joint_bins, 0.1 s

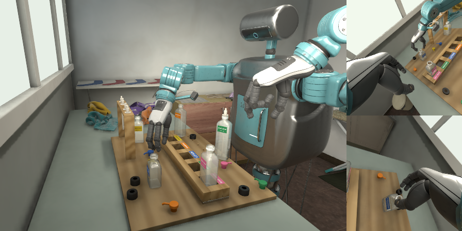R joints 98 -2 -88 63 75 -58 24, 573 127 166, 1 0 -100, 70 71 0, 38, tips 15 20 124, 24 73 125, 6 73 125. L joints 89 91 -49 120 107 -79 20, 386 347 312, -6 -20 -98, -95 30 0, 25, tips 15 -19 124, 15 -74 125, 7 -44 74. Torso joints 298. Base. Camera 749 745 447, -32 -90 -28, -94 33 2

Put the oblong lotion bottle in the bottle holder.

127 127 129 122 130 129 122 101 128 128 128 128 128 128 128 128 128 128 128 128 128 128 128 128 67 128 128 128 128 128 128 128 128 128 128 128 128 128
